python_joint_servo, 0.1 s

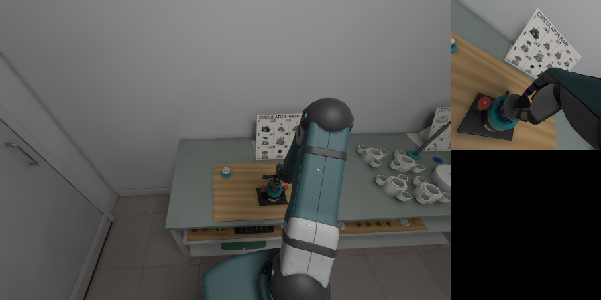R joints 26 45 123 -26 0, 507 -198 934, 0 0 -100, 90 -43 0, 14, tips 13 26 124, 15 67 125, 6 44 77. Torso joints 787. Camera 19 159 1739, 67 -12 -73, -18 -98 0
arm.servo_j([0.448, 0.793, 2.148, -0.446, -0.003])
arm.gripper.move(0.014)
arm.move_thumb(0.013, 0.026, 0.124)
arm.move_index(0.015, 0.067, 0.125)
arm.move_middle(0.006, 0.044, 0.077)
torso.move(0.787)

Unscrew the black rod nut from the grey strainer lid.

arm.servo_j([0.449, 0.793, 2.148, -0.444, -0.005])
arm.gripper.move(0.000)
arm.move_thumb(0.010, 0.046, 0.119)
arm.move_index(0.021, 0.048, 0.119)
